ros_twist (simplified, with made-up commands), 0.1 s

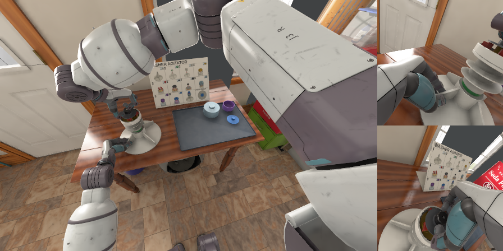R 708 127 965, -1 -1 -100, 66 -75 0, 24, tips 24 28 134, 25 89 135, 9 55 93. L 656 195 794, 54 -60 -59, -74 -67 0, 0, tips 21 -45 153, 29 -65 154, 6 -65 154. Base. Head -17 51. Camera 202 -22 1402, 60 -19 -78, -30 -95 0

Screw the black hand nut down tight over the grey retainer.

right_twist: {linear: {x: 0.000, y: -0.006, z: 0.005}, angular: {x: -0.02, y: 0.04, z: 1.72}}
right_gripper: {position: 0.023}
right_thumb: {thumb_x: 0.000, thumb_y: 0.000, thumb_z: 0.000}
right_index: {index_x: 0.000, index_y: 0.000, index_z: 0.000}
right_middle: {middle_x: 0.000, middle_y: 0.000, middle_z: 0.000}
left_twist: {linear: {x: 0.000, y: 0.000, z: 0.000}, angular: {x: 0.00, y: 0.00, z: 0.00}}
left_gripper: {position: 0.000}
left_thumb: {thumb_x: 0.000, thumb_y: 0.000, thumb_z: 0.000}
left_index: {index_x: 0.000, index_y: 0.000, index_z: 0.000}
left_middle: {middle_x: 0.000, middle_y: 0.000, middle_z: 0.000}
cmd_vel: {linear: {x: 0.000, y: 0.000}, angular: {z: 0.00}}
head: {pan: 0.00, tilt: 0.00}
